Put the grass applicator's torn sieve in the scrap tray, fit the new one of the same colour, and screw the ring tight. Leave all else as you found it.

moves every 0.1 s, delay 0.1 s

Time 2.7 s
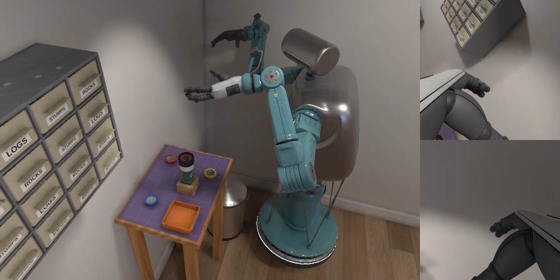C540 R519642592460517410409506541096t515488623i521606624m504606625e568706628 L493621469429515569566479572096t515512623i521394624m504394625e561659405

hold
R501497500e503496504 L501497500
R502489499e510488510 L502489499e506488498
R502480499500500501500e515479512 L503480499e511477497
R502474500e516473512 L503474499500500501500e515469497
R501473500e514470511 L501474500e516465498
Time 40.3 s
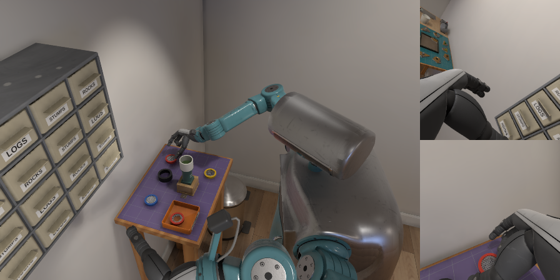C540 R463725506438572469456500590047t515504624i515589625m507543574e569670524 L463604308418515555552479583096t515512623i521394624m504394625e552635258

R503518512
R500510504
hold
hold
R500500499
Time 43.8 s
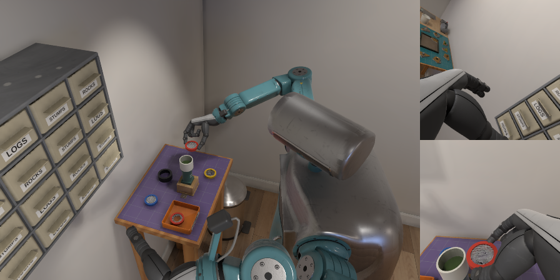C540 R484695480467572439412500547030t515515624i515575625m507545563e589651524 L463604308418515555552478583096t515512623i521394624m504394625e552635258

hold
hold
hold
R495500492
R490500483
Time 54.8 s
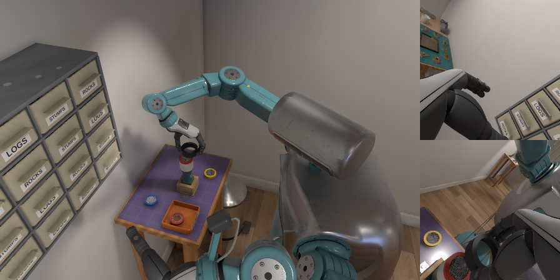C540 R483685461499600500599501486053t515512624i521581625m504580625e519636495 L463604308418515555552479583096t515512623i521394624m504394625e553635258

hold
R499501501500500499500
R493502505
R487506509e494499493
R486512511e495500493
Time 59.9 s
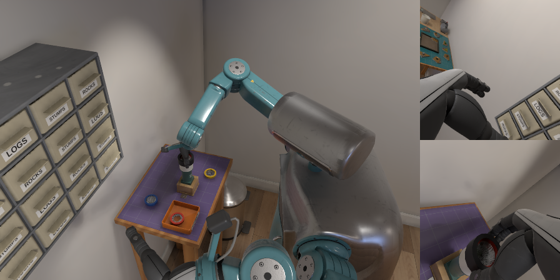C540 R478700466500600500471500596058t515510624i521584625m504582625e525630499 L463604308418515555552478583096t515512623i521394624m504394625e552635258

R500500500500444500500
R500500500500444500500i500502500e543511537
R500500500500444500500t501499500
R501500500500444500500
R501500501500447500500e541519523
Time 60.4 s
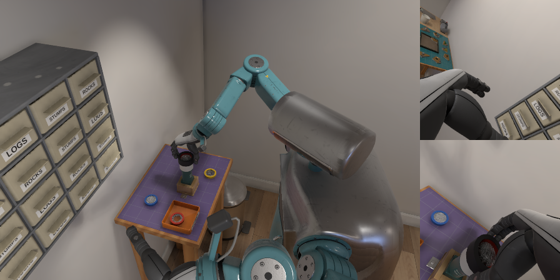C540 R478700466500600501401500514066t515506624i521587625m504587625e546638517 L463604308418515555552479583096t515512623i521394624m504394625e552635258

R500500501499451500500
R499500500499455500500
R499500501500458500500
R499500501500459500500
R499500501500459500500
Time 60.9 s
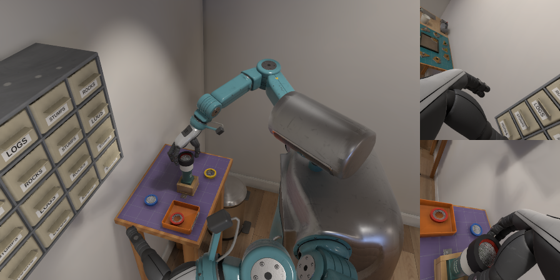C540 R478700466500600500417501445066t515506624i521587625m504587625e556643521 L463604308418515555552478583096t515512623i521394624m504394625e552635258

R500500500500458500500
R500500499500456500500
R500500499500451500500
R500500500500446500500
R500500499499443500500
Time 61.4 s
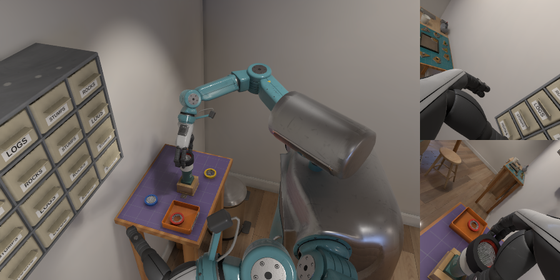C540 R478700466500600501487501401066t515506624i521587625m504587625e543646517 L463604308418515555552479583096t515512623i521394624m504394625e552635258

R500500499499443500500e455501473
R500500499500443500500
R500500500501443500500e460497466
R500500500501443500500
R500500501501445501500t500504500i500497500m500497500
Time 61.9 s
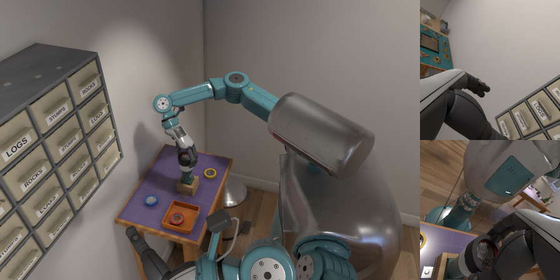C540 R478700466500600499579499439066t515506624i521587625m504587625e521647501 L463603308418515555551479583096t515512623i521394624m504394625e553635258

R500501501502454501500t500506500i500495500m500495500e482495477
R500500501502465500500t500506500i500495500m500495500e488487481
R500499500501481500500t500505500i500495500m500495500
Rt500509500i500495500m500498500
Rt501524497i499486499m500494499
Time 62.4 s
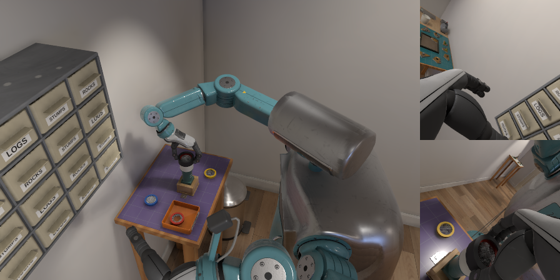C540 R478700466500600499599500487055t516511624i521582625m504582625e515644493 L463604308418515555552478583096t515512623i521394624m504394625e552635258

R500500500501500500500t502537491i499477496m500489498
R500500500501503500500t502534492
R500501500500514500500t502532493m500488498
R500501501500528500500t501526495i499481497m501490498e509500512
R500501501500541500500t501519497i499486498m501493499
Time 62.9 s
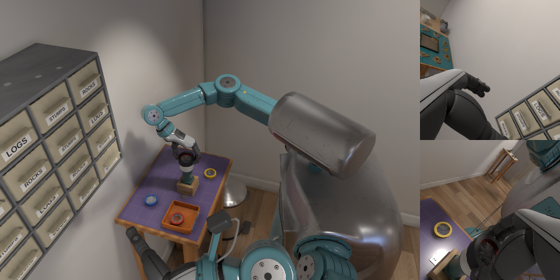C540 R478700466500600500591500460052t515514625i521581625m504581625e517644496 L463604308418515555552478583096t515512623i521394624m504394625e552635258

R500501501500550500500t501514498i499490499m500495499
R501501500500555500500t500511499i500492500m500496500e532499532
R501501500500555500500t500508499i500494499m500497499
R500501500499555501500t500507500i500495500m500497500
R499501501499555501500t501510499i499494499e544499530
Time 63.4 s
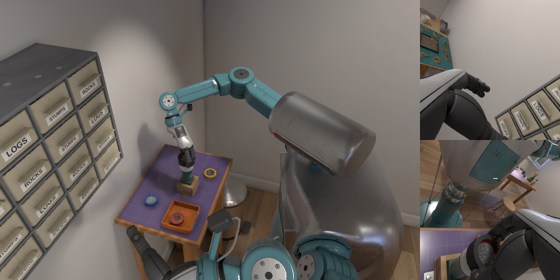C540 R478700466500600500526500403054t515512624i522581625m504581625e534645511 L463604308418515555552479583096t515512623i521394624m504394625e552635258

R500501501500555500500t502514498i499491499m500495499
R500501500500553500500t502519497i499488499m500494499
R500501500499549500500t502519497m500493499e534495513
R500500500499545500500t501518498
R499500500500542500500t501516498i499489499m501494499
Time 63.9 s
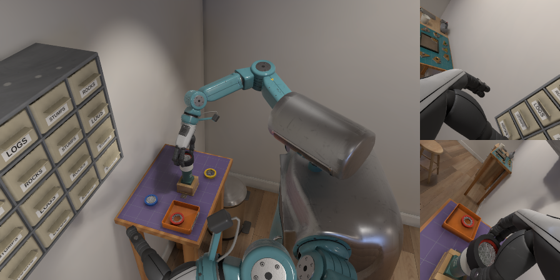C540 R478700466500600500438500422053t516513624i521581625m504581625e553642520 L463603308418515555552479583096t515512623i521394624m504394625e553635258

R500501500500539500500t501514498i499490499
R500501500500538500500m501495499e505503502
R500501501500540500500t501513499i499491499e498509501
R499501501500544500500
R499501501500547500500
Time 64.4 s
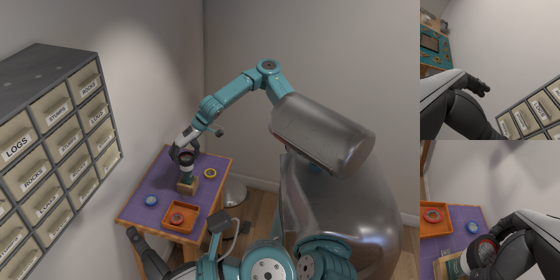C540 R478700466500600500400500492053t515513624i521581625m504581625e554642521 L463604308418515555552478583096t515512623i521394624m504394625e553635258

R499501500500551500500t501515498i499490499
R499501500500554500500e457481476
R499501501500555500500
R500501501500555500500e454484465
R500501500500555500500
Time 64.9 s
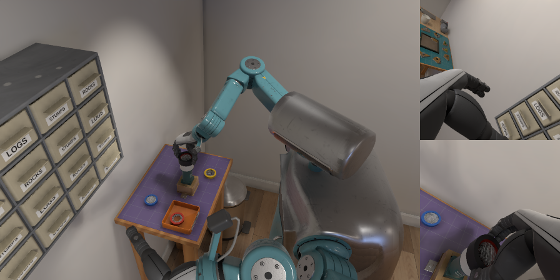C540 R478700466500600499431500572053t516513624i521581625m504581625e534634508 L463604308418515555551478583096t515512623i521394624m504394625e553635258

R500500500501552500500t500510500i500494500m500497500
R500500500501544500500t500502500i500499500m500499500e472499472
R500501500500528500500t500499500i500501500m500501500e485492480
R500501500500501500500t500499500i500501500m500501500e501487495
R501500500500476500500t500499500i500502500m500502500e513493510
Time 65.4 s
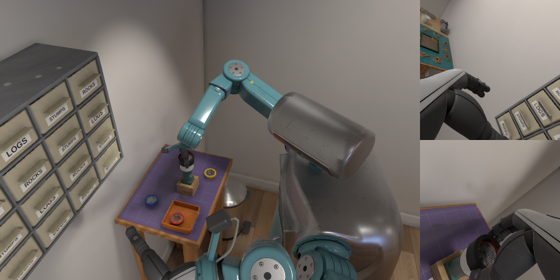C540 R477700466500600500482500598057t516511624i522583625m504582625e523631497 L463604307418515555551478583096t515512623i521394624m504394625e553635258

R501500500500458500500t500498500i500503500m500503500
R500500501500449500500t500495500i500505500m500505500
R500499501499446500500t500496500i500504500
R500500500499446500500
R500500500500445500500e546519531
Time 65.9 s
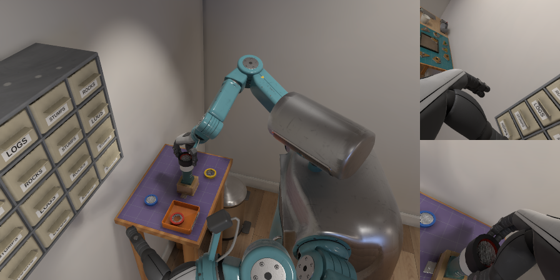C540 R478701466500600500412501548066t515506624i522588625m504587625e541636513 L463604308418515555552479583096t515512623i521394624m504394625e553635258

R500500500500446500500
R500500500499451500500
R500500500499455500500
R499500501499457500500e513507505
R499500501500458501500
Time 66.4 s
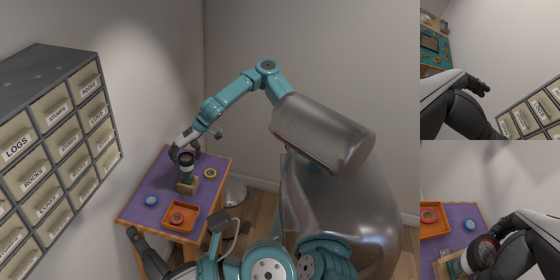C540 R478701466501600500411501455066t515506624i522588625m504587625e556643521 L463604308418515555552478583096t515512623i521394624m504394625e552635258

R499499501500459501500e496510501
R500500500500458500500
R500500500500457500500
R500500499500453500500
R500500499500449500500e464500485
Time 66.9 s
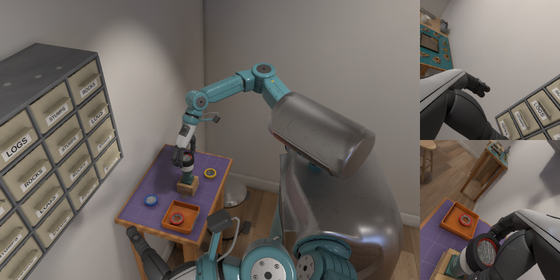C540 R478700466500600501462501408066t515506624i522588625m504587625e548647519 L463604308418515555552479583096t515512623i521394624m504394625e553635258

R500500499500446500500
R500500500500445500500
R500501500500445500500e458502472
R500500500500445500500
R500500499501445500500e463498467
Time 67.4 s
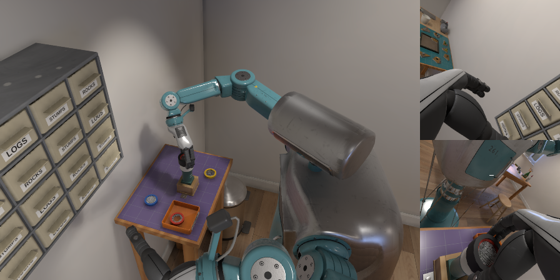C540 R478700466500600499557499418066t515506624i522588625m504587625e527648506 L463604308418515555551479583096t515512623i521394624m504394625e553635258

R500501500501445500500
R499500501501450500500t500505500i500494500m500494500
R500500500501459500500i500490500m500490500e484491478
R500500500501472501500t500505500i500495500m500495500e491486485
R500500501501487501500t499500500i500495500m500495500
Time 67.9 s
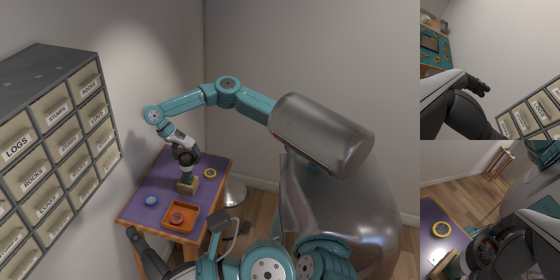C540 R478700466500600499599500484056t516509624i522581626m504580625e515645494 L463603308418515555552479583096t515512623i521394624m504394625e553635258

R500500501501504500500t500514499i499492499m500497499
R500501501500520500500t501530495i499482497m500492498
R500501501500534500500t504542489i499475494m500488497e511501515
R500500500500546500500
R500500500500553500500t505541489i499472494m501485497
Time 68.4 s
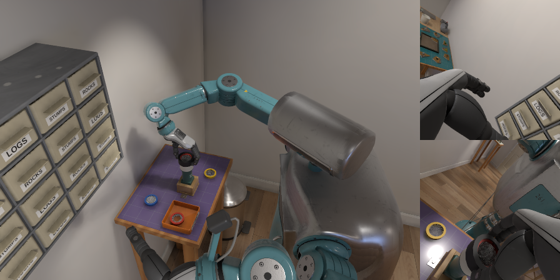C540 R478701466500600500583500445052t514513624i522580625m504579625e520645499 L463604308418515555552478583096t515512623i521394624m504394625e552635258

R500500501500555500500t504538490i499474494m501486497
R500500501500555500500t504533493i499478496m500488498
R500501500500555500500t503526495i499482497m500491498e543500531
R500501500500555501500t503520497i499486498m500493499
R501501501500555501500t503515498i499489499m500495499e545496524
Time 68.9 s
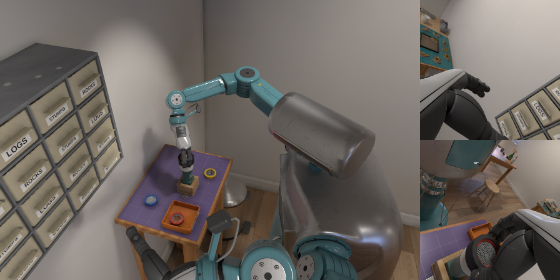C540 R477701466500600501488501401052t515512624i522580625m504579625e540646515 L463604308418515555552478583096t515512623i521394624m504394625e552635258

R501501501499553501500t502512499i499491499
R501501500499548500500t502513499i499490499
R500501500500543500500t502520497i499486498m501493499
R500501500501541500500t503530494i499480496m501490498
R501501500500540500500t503533493i499478496m501489498
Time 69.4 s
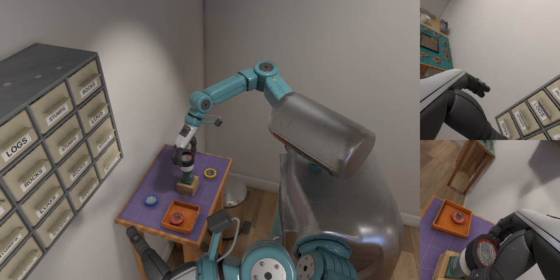C540 R478701466501600500418500443052t516512624i521580625m504579625e555644521 L463604308418515555552478583096t515512623i521394624m504394625e552635258

R501501500500540500500e502505502
R501501500501543500500t503532493
R500501500501547500500t502529494i499480497m500490498e482501495
R500501500501550500500t502527495i499482497m500491498
R500501500501553500500t502524496i499483497m501492498
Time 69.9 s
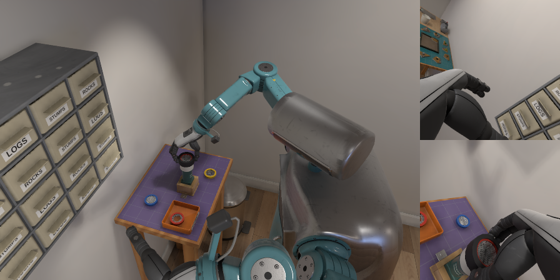C540 R478701466500600499401501514052t515512624i521580625m503579625e549644519 L463604308418515555552478583096t515512623i521394624m504394625e553635258

R500501500501555500500t502522497i500484498e453484474
R500501500501555500500t502521497i500485498m501493499
R500500499501551500500e457489467
R500500499501545500500t502522497
R500500499501537500500t502524496i499484497m500492498e474491473
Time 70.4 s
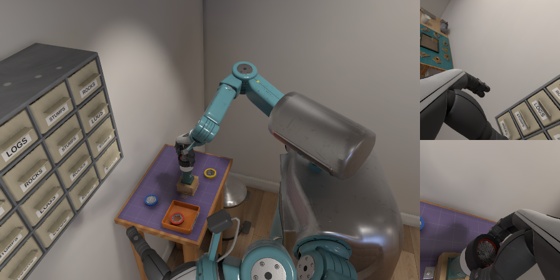C540 R478701466499600499458500591052t513512624i522580625m504579625e528639505 L463604308418515555551478583096t515512623i521394624m504394625e553635258

R501500499501531499500t504525496m500491498e481485476
R501500500501525499500t507525496i498484497e487484480
R501500500500520500500t510524496
R501500500500513500500t513524497
hold
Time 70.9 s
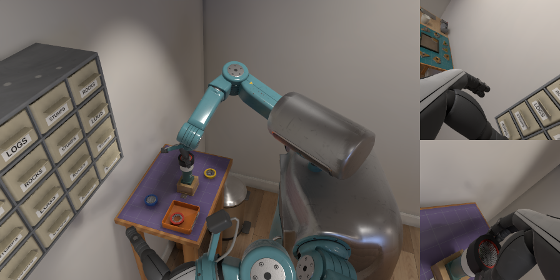C540 R477701466499600500490500600052t507513624i524579625m505580625e521634497 L463604308418515555551478583096t515512623i521394624m504394625e553635258

Rt516523497i496485498
Rt517523497
Rt514520497i497487498m499491498
Rt506508500i499494499m500496499
Rt499500500i501500500m500501500
Rt499499500i500501500
Rt500499500i500502500m500502500
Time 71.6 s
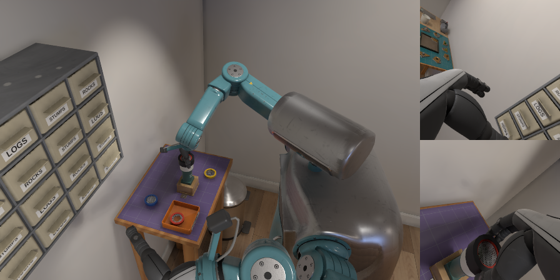C540 R478701466500600500492500600056t506511624i524581625m505582625e521634497 L463604308418515555552478583096t515512623i521394624m504394625e553635258

Rt501498500i499502500m500502500
Rt501495500i500504500m500505500
Rt505493500i498508500m500507500
Rt506496501i498506500m500505500
Rt506498501i498503500
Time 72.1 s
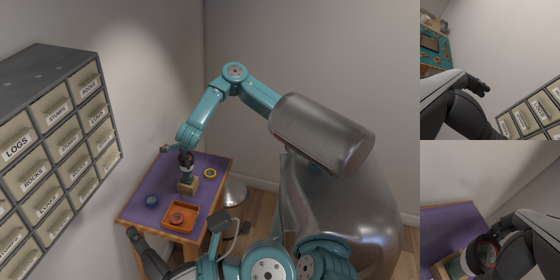C540 R478701466500600500493500600069t511505624i523589625m505588625e521634497 L463604308418515555552478583096t515512623i521394624m504394625e553635258

R500499500t504499500i499501500m500501500
R500490501t502494500i499506500m500507500e504484496
R501477502500498501500t501492500i499508500m500508500e511475499
R503469508499490504500t501494500e522480512
R505469516498480508500e537489529
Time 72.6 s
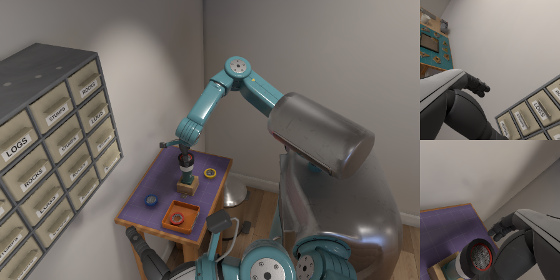C540 R478693467497600500487500599083t515497624i521596626m505596625e526627498 L463604307418515555552478583096t515512623i521394624m504394625e553635258

R505476519496470512500e550504543
R505484517494462515500e561523550
R504489513492461515500
R503491510491463513500
R502489511490467509500
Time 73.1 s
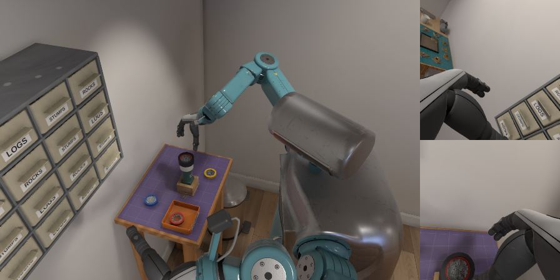C540 R480684474479596479430500571084t515497624i521597625m505596625e557638521 L463603308418515555552479583096t515512623i521394624m504394625e553635258

R502485514490471507500
R502485516493479506500
R502488516496487504500
R501493511498494501500
R501498505499498500500
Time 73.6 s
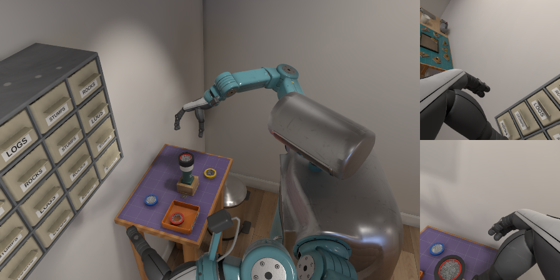C540 R481677481481591462410500544084t515497624i521597625m505596625e574650525 L463604308418515555552478583096t515512623i521394624m504394625e553635258

hold
hold
hold
hold
hold
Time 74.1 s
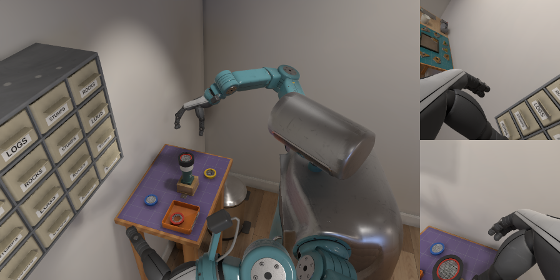C540 R481677481481591462410500544084t515497624i521597625m505596625e574651525 L463604308418515555552478583096t515512623i521394624m504394625e553635258

hold
hold
hold
hold
hold
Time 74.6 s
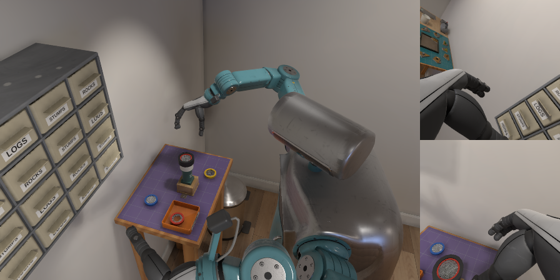C540 R481677481481591462410500544084t515497624i521597625m505596625e574651525 L463604308418515555552478583096t515512623i521394624m504394625e553635258

done
